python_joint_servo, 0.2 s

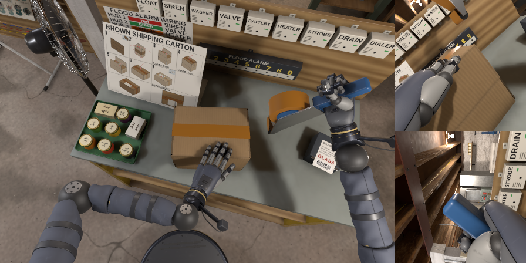R joints 1 65 10 105 42 8 150, 571 -432 492, 48 63 61, 86 -49 -17, 10, tips 15 8 124, 26 27 75, 6 39 65, -9 34 63, -19 27 79. L joints 60 6 -96 111 -1 -78 80, 426 -170 141, 35 -21 -91, -78 48 -41, 29, tips 55 -104 74, 27 -143 98, 5 -153 103, -18 -144 98, -40 -123 86. Torso joints 798. Base. Camera 243 -100 992, 37 -2 -93, -7 -100 -1
right.servo_j([0.020, 1.135, 0.169, 1.825, 0.740, 0.134, 2.615])
right.gripper.move(0.010)
right.move_thumb(0.015, 0.008, 0.124)
right.move_index(0.026, 0.027, 0.075)
right.move_middle(0.006, 0.039, 0.065)
right.move_ring(-0.009, 0.034, 0.063)
right.move_little(-0.019, 0.027, 0.079)
left.servo_j([1.054, 0.096, -1.681, 1.937, -0.012, -1.362, 1.403])
left.gripper.move(0.029)
left.move_thumb(0.055, -0.104, 0.074)
left.move_index(0.027, -0.143, 0.098)
left.move_middle(0.005, -0.153, 0.103)
left.move_ring(-0.018, -0.144, 0.098)
left.move_little(-0.040, -0.123, 0.086)
torso.move(0.798)
base.move(0.000, 0.000, 0.000)

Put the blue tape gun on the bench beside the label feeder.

right.servo_j([0.021, 1.131, 0.174, 1.832, 0.742, 0.122, 2.615])
right.gripper.move(0.011)
right.move_index(0.027, 0.027, 0.074)
right.move_middle(0.007, 0.041, 0.060)
right.move_ring(-0.009, 0.036, 0.058)
right.move_little(-0.017, 0.028, 0.080)
left.servo_j([1.122, 0.120, -1.610, 1.954, 0.148, -1.340, 1.313])
left.gripper.move(0.025)
left.move_index(0.028, -0.140, 0.101)
left.move_middle(0.004, -0.150, 0.107)
left.move_ring(-0.018, -0.143, 0.100)
left.move_little(-0.040, -0.123, 0.085)
